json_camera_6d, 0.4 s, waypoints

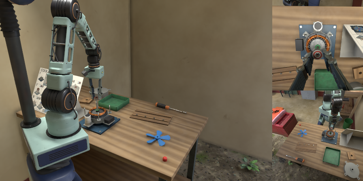R -239 32 1338, 0 92 39, -96 -11 25, 30. Base. Camera 742, 0 -92 -39
{"arm": {"position": [-0.239, 0.032, 1.338], "rotation": [-0.268, 0.378, -0.886, -0.963, -0.106, 0.247], "gripper": 0.030}, "base": [0.000, 0.000, 0.000]}

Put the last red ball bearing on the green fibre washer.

{"arm": {"position": [-0.238, 0.042, 1.343], "rotation": [-0.268, 0.378, -0.886, -0.963, -0.106, 0.246], "gripper": 0.020}, "base": [0.000, 0.000, 0.000]}
